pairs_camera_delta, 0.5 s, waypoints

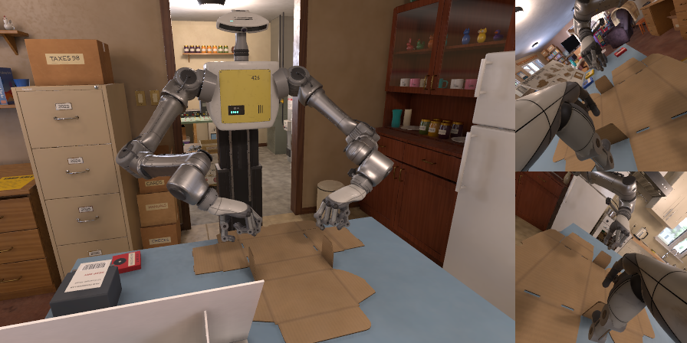R -40 190 860, 22 93 31, 97 -23 1, 29, tips 15 19 122, 17 82 123, 7 47 80, -11 43 71. L 219 172 901, -16 96 22, 89 4 45, 29, tips 14 -19 122, 17 -82 123, 6 -47 80, -11 -43 71. Base. Camera 542, -2 -95 -31

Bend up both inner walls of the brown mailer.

R: position x=-114 y=+12 z=+32 rotation rx=-0.1 ry=-1.9 rz=+4.7 thumb thumb_x=+0 thumb_y=+0 thumb_z=+0 index index_x=+0 index_y=+0 index_z=+0 middle middle_x=+0 middle_y=+0 middle_z=+0 ring ring_x=+0 ring_y=+0 ring_z=+0 | L: position x=+78 y=-12 z=+97 rotation rx=+2.7 ry=+1.4 rz=-3.8 grip=-1 thumb thumb_x=+0 thumb_y=+0 thumb_z=+0 index index_x=+0 index_y=+0 index_z=+0 middle middle_x=+0 middle_y=+0 middle_z=+0 ring ring_x=+0 ring_y=+0 ring_z=+0 | base forward=+0 left=+0 turn_left=+0.0
